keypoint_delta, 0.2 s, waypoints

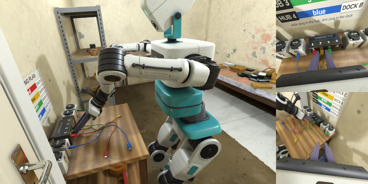R -284 329 958, -38 71 -60, -84 0 54, 19. L -348 461 611, -69 70 -18, -26 0 97, 25. Base. Camera 511, -3 41 91, 100 7 0

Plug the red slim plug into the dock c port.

R500500500 L503490501501499498502499498
